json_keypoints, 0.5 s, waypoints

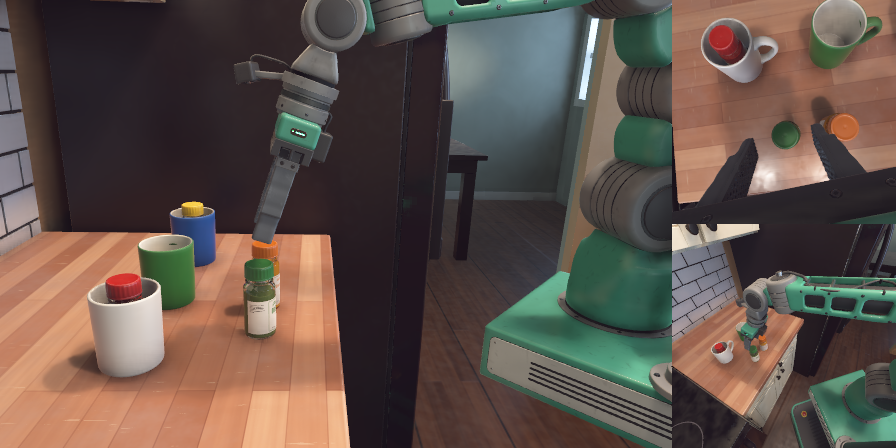R 399 395 1068, 20 24 -95, 76 -65 -1, 62. Camera -81 787 1257, 64 -71 -29, -74 -68 3
{"arm": {"points": [375.2, 365.9, 1181.6, 368.2, 421.7, 1068.0, 430.4, 368.7, 1067.6]}}

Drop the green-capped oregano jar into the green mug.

{"arm": {"points": [380.6, 372.0, 1133.6, 373.2, 427.1, 1019.7, 435.4, 374.1, 1019.3]}}
